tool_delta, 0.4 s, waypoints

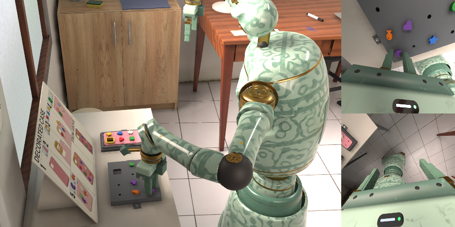R 99 664 1581, 0 100 0, 26 0 97, 110. L -34 945 998, 0 100 0, 44 1 90, 26. Base. Camera 984, 2 55 83, 100 -3 0

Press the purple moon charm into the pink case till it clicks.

R500500500 L500500504500500500500
